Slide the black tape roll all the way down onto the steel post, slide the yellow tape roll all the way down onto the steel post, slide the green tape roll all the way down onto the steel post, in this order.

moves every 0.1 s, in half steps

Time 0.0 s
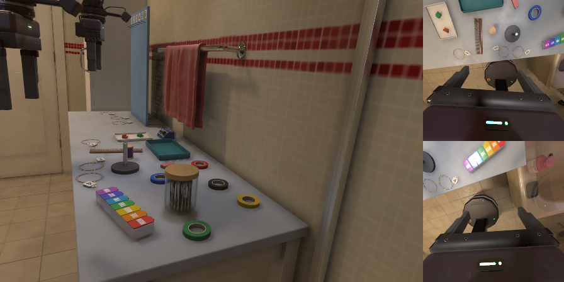C515 R424519365500600500525500403110e373436308 L416508461500600500526500403110e345439488

R497498501 L497498501
B502501496
B506504485
R500500500 B512508471
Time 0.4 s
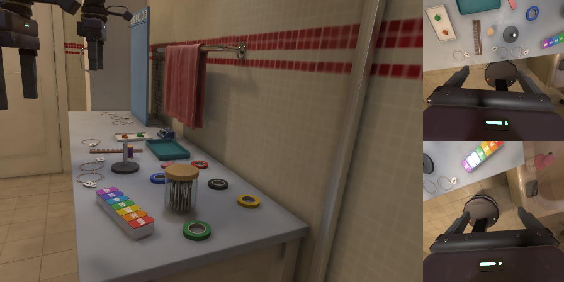C515 R424519363500600500522500403110e373436308 L419508459500600500522500403110e348439488

L502502501 B518511458
B523514447
B526516438
B529518431
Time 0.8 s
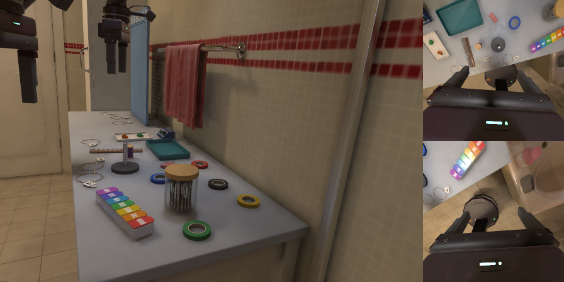C515 R427519353500600500505500400110e367436307 L439509448500600500505500400110e371439488

B530518428
B530518429
B529517432
B526515438
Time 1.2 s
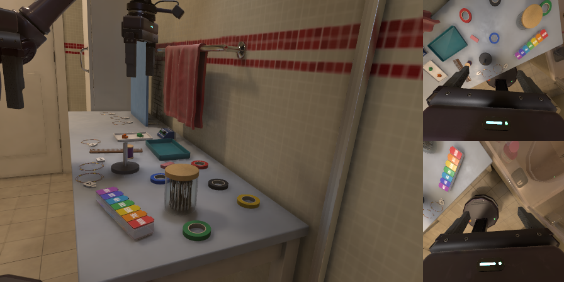C515 R427519339500600500484500401110e358436307 L459508429500600500484500401110e402439483

B522513447
B517511459
B512508471
B506504485
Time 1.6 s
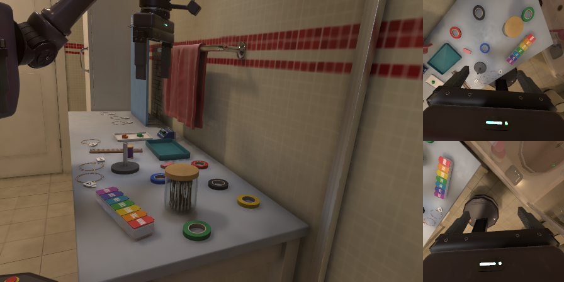C515 R426519331500600500473500404110e353436307 L468508417500600500473500404110e420439477

hold
hold
hold
hold
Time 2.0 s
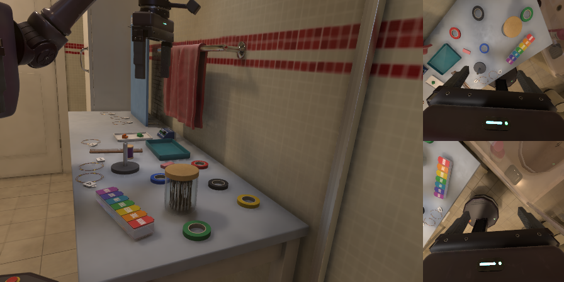C515 R425519331500600500472500404110e353436307 L467508417500600500472500404110e421439476

hold
hold
hold
L499500502500500500472
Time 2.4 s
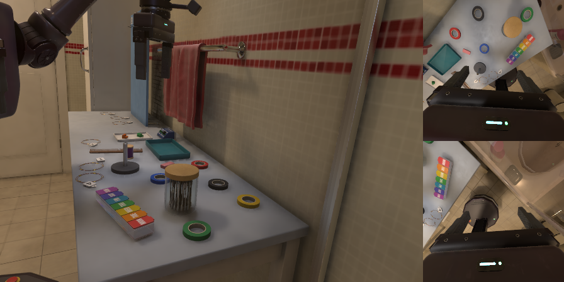C515 R425519331500600500472500404110e353436307 L468508417500600500472500404110e421439476

L509514504e503500492
L524530507e503500488
L541548511e513508485
L552562513e527522485
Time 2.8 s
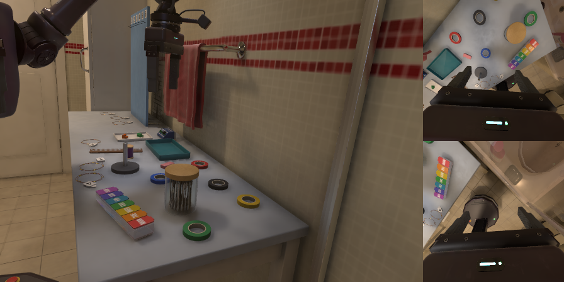C515 R425519331500600500472500404110e353436307 L475517419499600500472500404091e422439474

L558570515e538534487
L562572515e540540484
L562574515499498497500
L560572514e546554482
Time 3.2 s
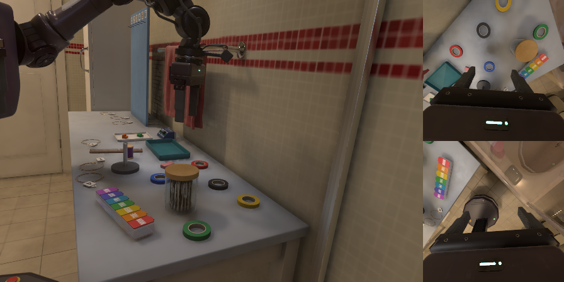C515 R425519331500600500472500404110e353436307 L489533422500600500473500404082e430448471

L559572516
L559574516
L560574514e540568469
L559574513e538576468
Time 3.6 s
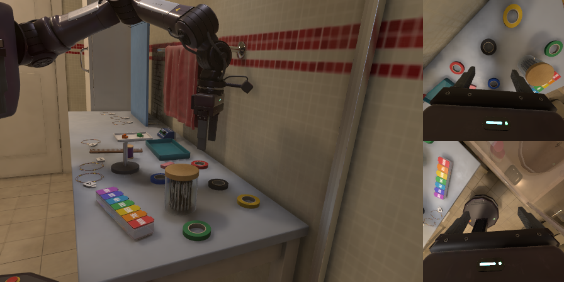C515 R425519331500600500472500404110e353436307 L503550425500600500473500404082e439460466

L550576512e534576467
L541572511e527572467
L524560507
L508542503
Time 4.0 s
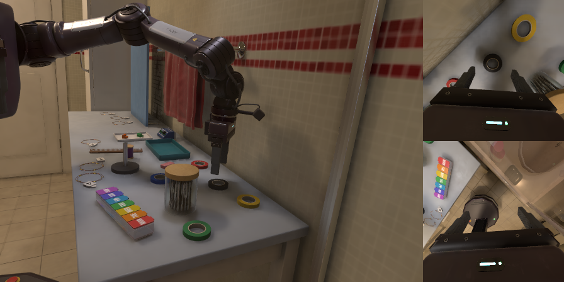C515 R426519331500600500472500404110e353436307 L511565426500600500473500404082e445475460

L500520500
L497504501500498500500
hold
hold
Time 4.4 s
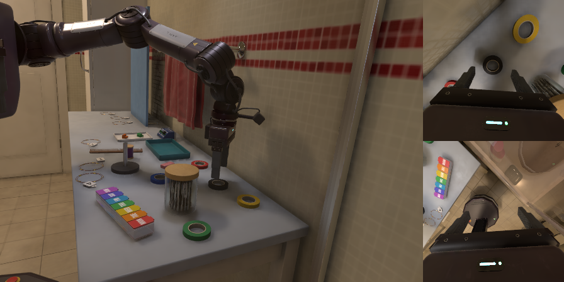C515 R425519331500600500472500404110e352436307 L511567426500600500474500403082e445477460

hold
hold
L496498502
L493496503
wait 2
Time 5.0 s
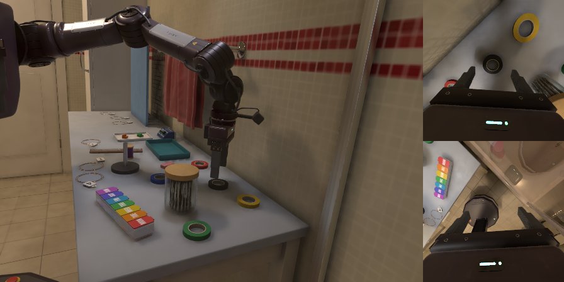C515 R425519331500600500472500404110e353436307 L510566427500600500474500403082e445476460

hold
L498518503498500499500
L498536503e507532500
L498540503e508542498
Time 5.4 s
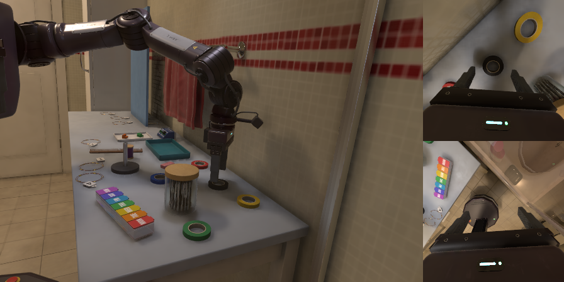C515 R425519331500600500472500404110e353436307 L510569427500600500474500403082e446479461

L499532502
L497524501
L497514501
L497506501
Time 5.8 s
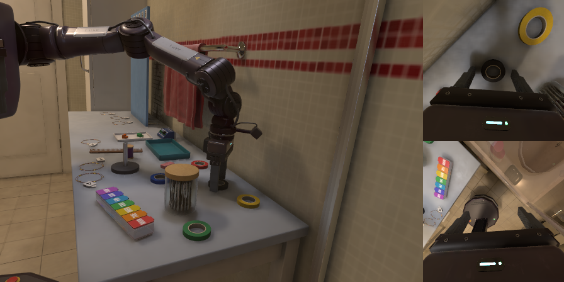C515 R425519331500600500472500404110e353436307 L511576427500600500474500403082e446484461

hold
hold
L497498501500500500463
hold
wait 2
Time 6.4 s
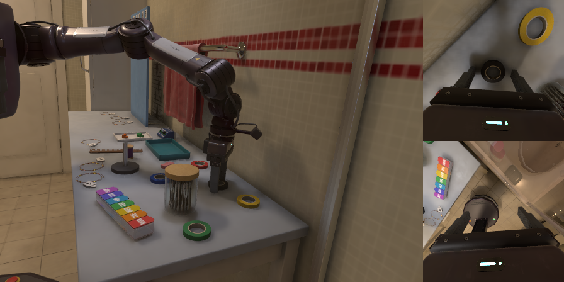C515 R425519331500600500472500404110e353436307 L511577427500600500474500403082e447484461

hold
hold
hold
hold
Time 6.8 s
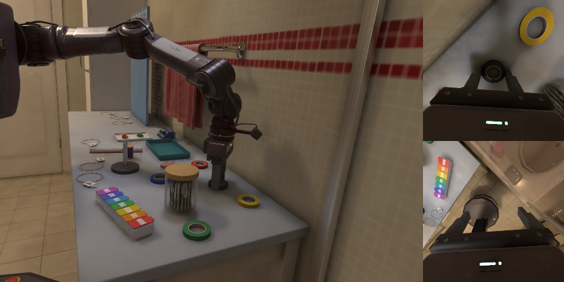C515 R425519331500600500472500404110e353436307 L511577427500600500474500403054e447484461

hold
hold
L494476501
L491452503
L476430508
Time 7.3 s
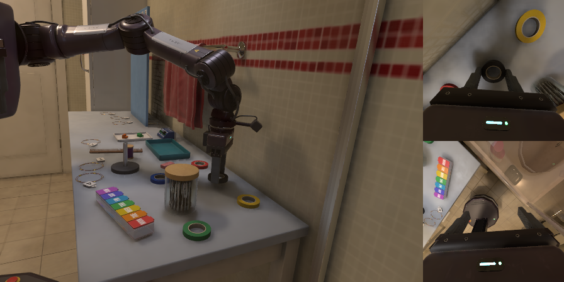C515 R425519331500600500472500404110e353436307 L509570427500600500474500403054e446481463

L452422514
L426434520e478450572
L407456527e473462583
L397474527e472480585
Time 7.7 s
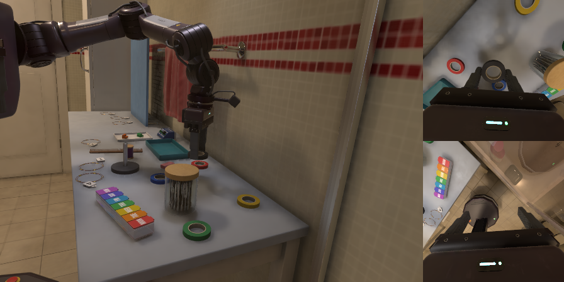C515 R425519331500600500472500404110e353436307 L493557432501600500474500403054e441470480

L396486526e470490576
L394490528e466494571
L393488527e462486564
L393488527e460488560
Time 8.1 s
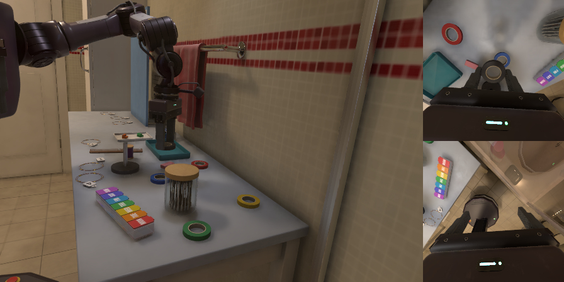C515 R425519331500600500472500404110e353436307 L473555437501600500474500403054e432467497

L393490527e463498552
L396490526
L401490525502500501500
L422492520e472500532
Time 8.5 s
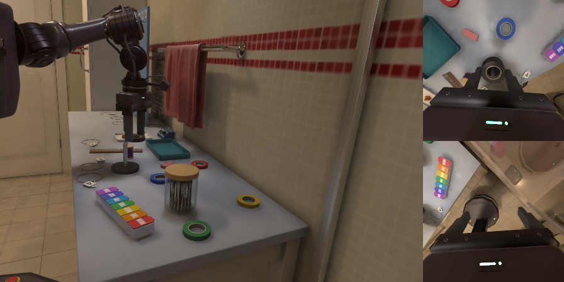C515 R425519331500600500472500404110e353436307 L450553442501600500474500403054e424469510

L445494514e476488518
L471498507e488490507
hold
hold
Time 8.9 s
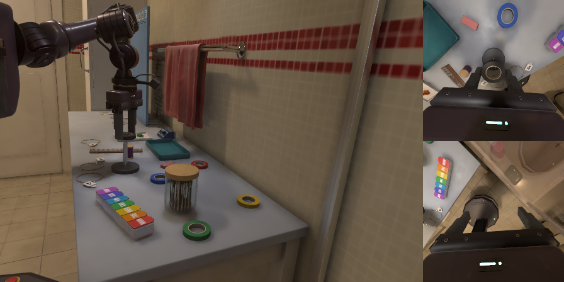C515 R425519331500600500472500404110e353436307 L443552444500600500474500403054e420467512

hold
L497498501
hold
L497510501
L497530501
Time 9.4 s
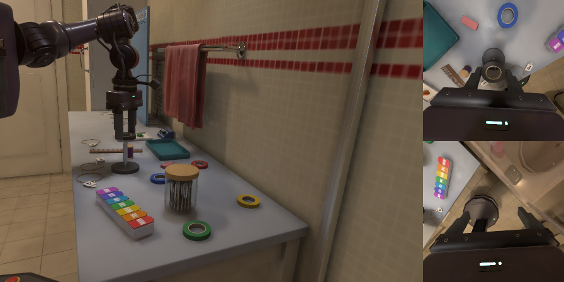C515 R425519331500600500472500404110e353436307 L443553444500600500474500404054e420467512

L497550501499500502500
L497566501
L497568501e521518487
L497558501e519518486
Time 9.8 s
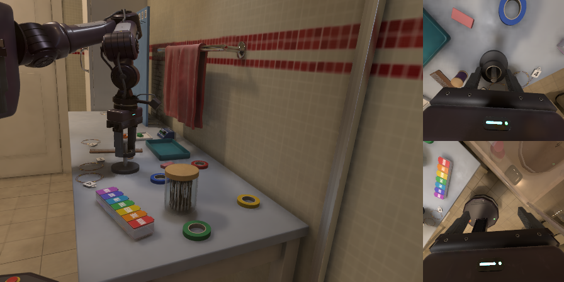C515 R425519331500600500472500404110e353436307 L443567444499600500474500404054e424472511

L498542499e515524496
L498526499e510524499
L497512501e506514499
L497504501e503506499
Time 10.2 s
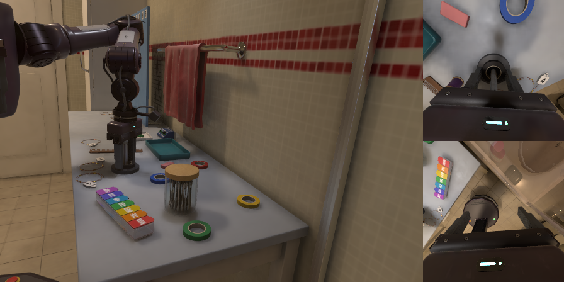C515 R425519331500600500472500404110e353436307 L443574444500600500474500403054e426476510

hold
hold
L497500501500500500528
hold
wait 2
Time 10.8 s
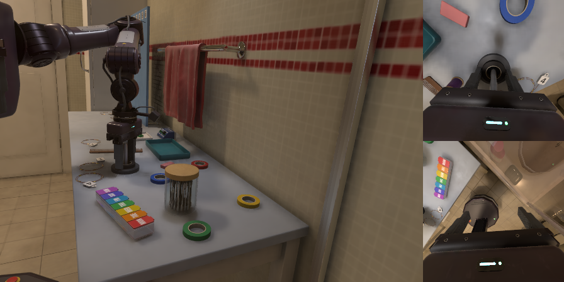C515 R425519331500600500472500404110e353436307 L443574444500600500474500403054e426476511

hold
hold
hold
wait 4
L500498500
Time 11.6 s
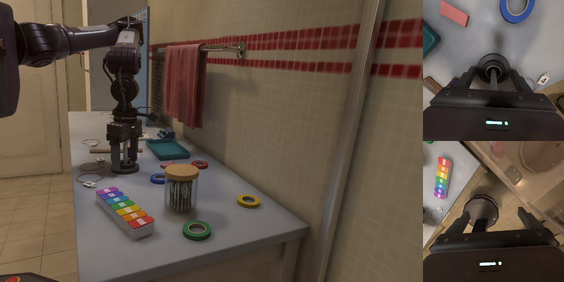C515 R425519331500600500472500404110e353436307 L443574444500600500474500403082e426476511

L501498498
hold
hold
hold
L498476499
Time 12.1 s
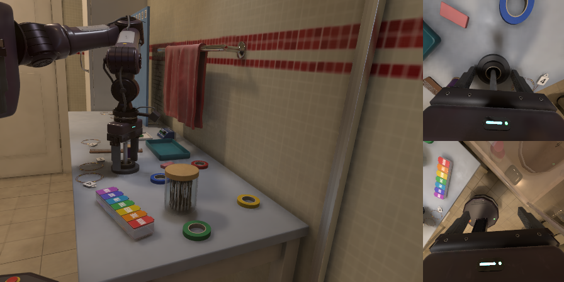C515 R425519331500600500472500404110e353436307 L443574444500600500474500403082e426476510

L504450498
L524432490501500496500
L546426478500500493500
L571446466497500493500e518466459
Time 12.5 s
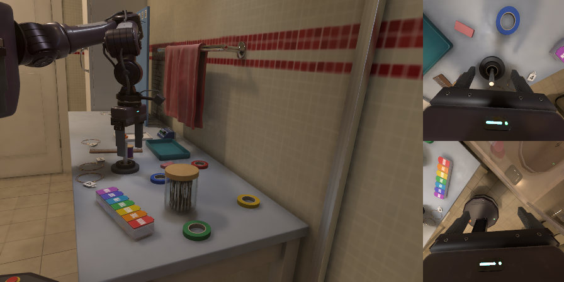C515 R425519331500600500472500404110e353436307 L449560442503600499474500403082e425472509

L591472458497500493500
L599490453498500492500
L600498452498500492500
L601502454497500491500e537494431
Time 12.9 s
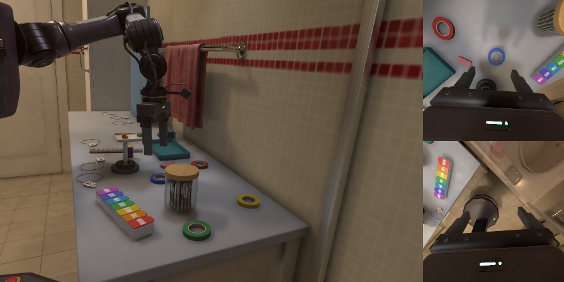C515 R426519331500600500472500404110e353436307 L470557432507600498474500403082e433468497

L599502456498500489500e532496430
L599502453498500489500e533504426
L599502453497500491500e531510422
L601502454498500492500e529516418
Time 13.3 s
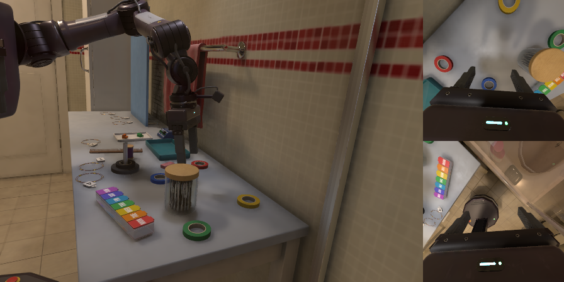C515 R425519331500600500472500404110e353436307 L490557423513599496474500403082e440468481

L601504454498500492500e526522411
L598502455498500489500e521524408
L597504457498500489500e518542406
L592512460498500492500
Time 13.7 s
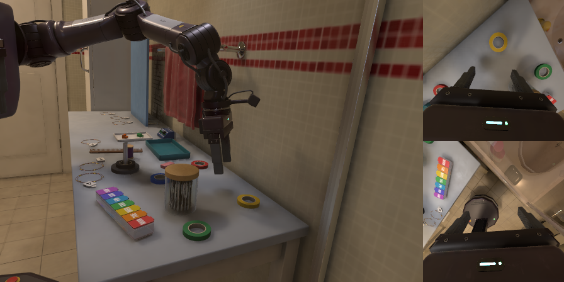C515 R425519331500600500472500404110e353436307 L515558411520598495474500403082e444473461

L584524465498500492500
L562528472498500492500
L534534485498500492500
L512526496
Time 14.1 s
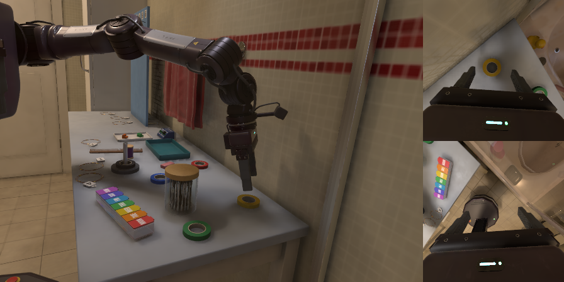C515 R425519331500600500472500404110e352436307 L529564404524597494474500403082e444486443

hold
hold
L496500502
hold
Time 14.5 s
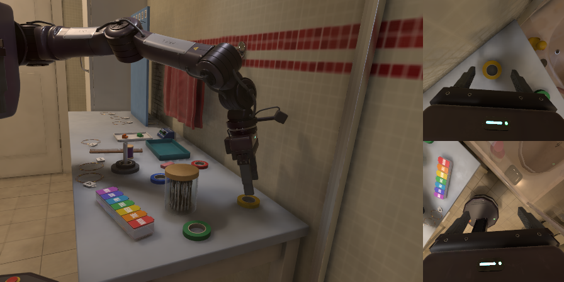C515 R425519331500600500472500404110e352436307 L530566404525597494474500403082e444487442

hold
L494512506
L493532507
L493540507
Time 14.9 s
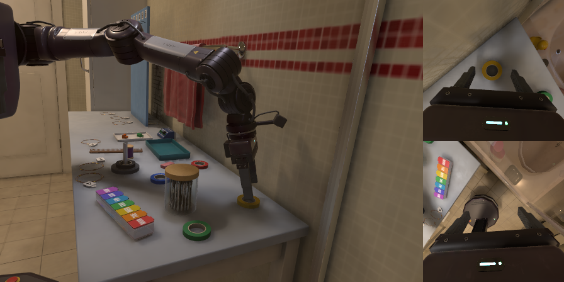C515 R425519331500600500472500404110e352436307 L529569404525597494474500403082e445488443

L494534506
L496524502
L495518504
L495510504
